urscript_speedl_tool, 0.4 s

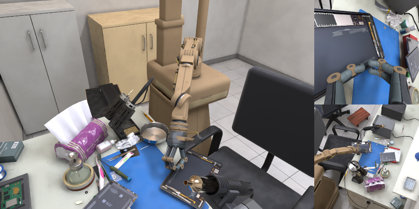R 57 565 471, -10 73 -68, -65 -56 -51, 5, tips 0 -10 108, 10 9 109, -10 10 109. Camera 1337, 0 55 83, 100 0 0

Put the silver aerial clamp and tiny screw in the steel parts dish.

speedl(in_tool([-0.003, 0.001, 0.005, 0.00, 0.00, 0.00]), a=5)
rq_move(241)
set_thumb([0.000, 0.000, 0.000])
set_index([0.000, 0.000, 0.000])
set_middle([0.000, 0.000, 0.000])
